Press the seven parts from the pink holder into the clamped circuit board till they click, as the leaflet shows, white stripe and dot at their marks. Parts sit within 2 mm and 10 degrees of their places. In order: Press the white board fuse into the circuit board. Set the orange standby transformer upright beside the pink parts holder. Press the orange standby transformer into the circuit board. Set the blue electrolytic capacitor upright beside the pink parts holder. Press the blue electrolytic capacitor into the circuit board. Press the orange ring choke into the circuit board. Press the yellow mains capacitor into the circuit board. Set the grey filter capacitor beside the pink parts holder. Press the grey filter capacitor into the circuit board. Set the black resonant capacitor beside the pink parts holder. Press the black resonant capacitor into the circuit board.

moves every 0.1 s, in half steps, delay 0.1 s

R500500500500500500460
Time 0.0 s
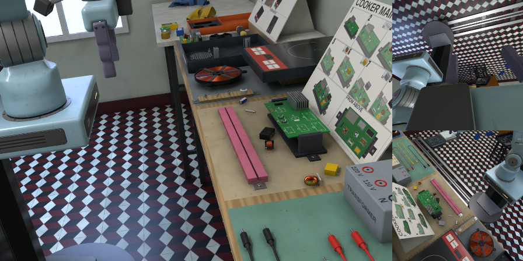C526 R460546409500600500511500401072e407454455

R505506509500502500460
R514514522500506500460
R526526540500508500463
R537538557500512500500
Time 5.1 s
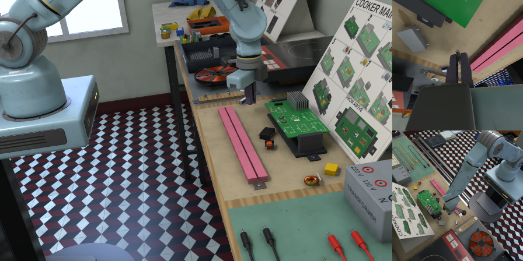C526 R525608500500600500434500425006e475494492

R537464401500558500500
R543480388500564500500
R542488392500564500500
R535490401500558500500
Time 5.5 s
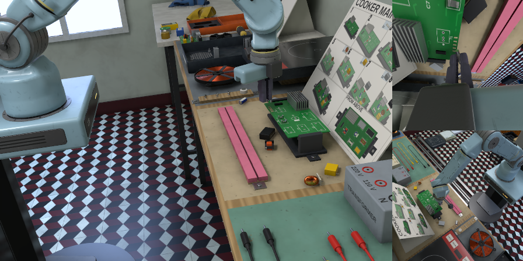C526 R532600479500600500409500459005e474492484

R530492417500548500500
R518504449500530500500
R510518474498516500500
R505516493
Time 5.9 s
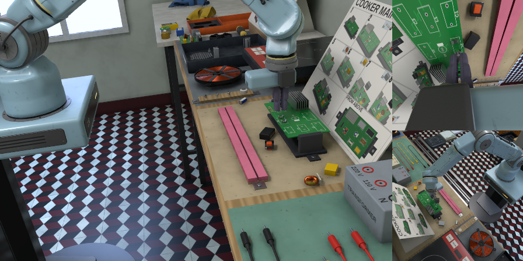C526 R537600464499600500401500488004e476497477

hold
hold
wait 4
R500502498
R501506496500498500500
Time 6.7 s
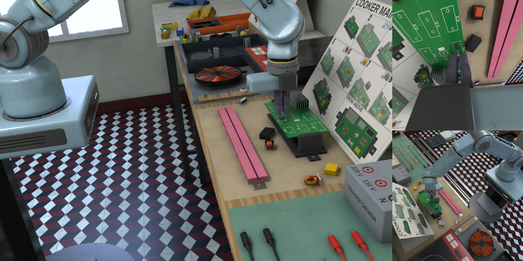C526 R538601464500600500401500489004e477498477

R502508498
R500508500
R500506500
R500506500
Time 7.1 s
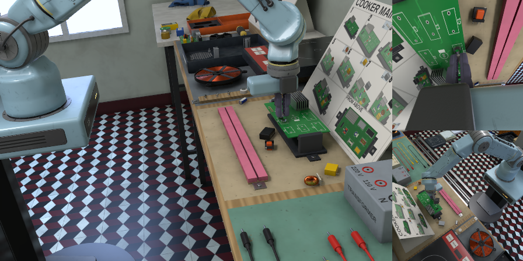C526 R538603463500600500401500489004e477499477

R500506500
R500506500
R500506498
R499504496
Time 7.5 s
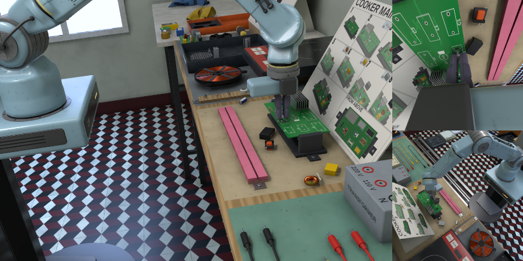C526 R538604463500600499401500489004e478500477

R501504494
hold
R499508496
R500510500
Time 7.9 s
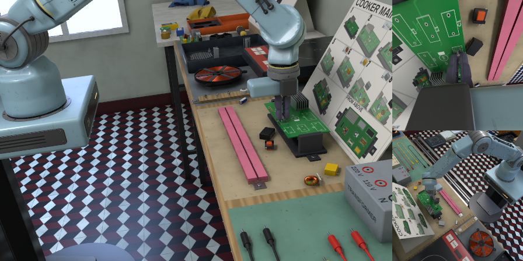C526 R538604463500600500401500489004e478500476

R498512502
R498512502
hold
hold
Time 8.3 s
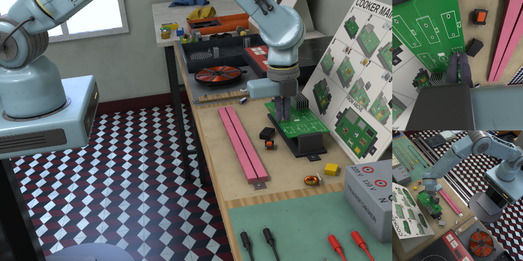C526 R538605463500600499401500489004e478500477

R498506502
R498504502500500500510
R498502502500500500507
hold
hold
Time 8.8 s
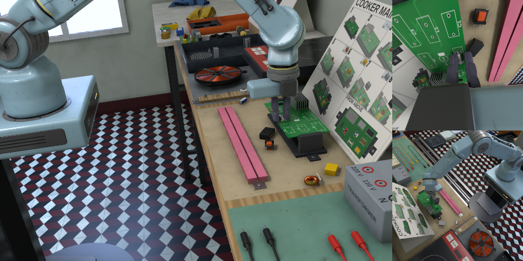C526 R538605463500600499401500489013e478500477

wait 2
R500500502
R502498502
R502480500504500499500
R499464492510504500500e483478470
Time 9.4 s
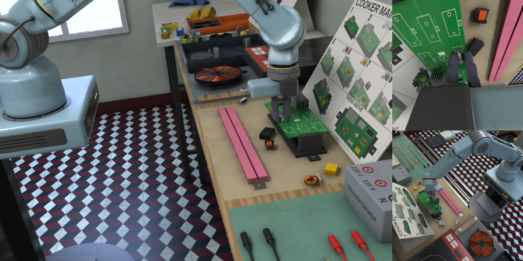C526 R538604463500600499401500489013e478500477

R490458477528512498500
R484468464548518497521
R479484453564522498500e468510371
R478498451571524499500e473538367
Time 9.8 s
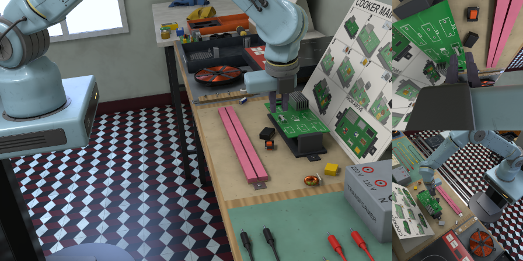C526 R536597458503597524400504499017e473496463

R481526454565522500500
R484552464551516500500
R491560481531508501500
R497550492514504502500
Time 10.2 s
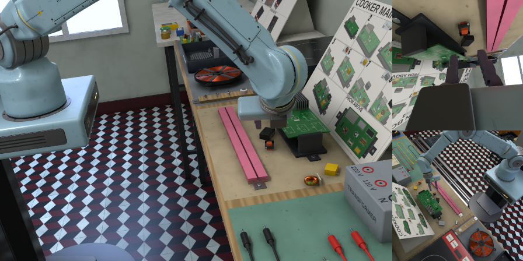C526 R532604450510579561401501514034e468508438

R500526500
hold
R500502500
hold
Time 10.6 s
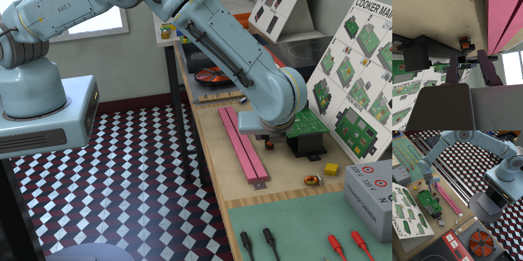C526 R532609449510577564401500515034e469515434

hold
hold
R498508502
R496518503500502500500
R496524503
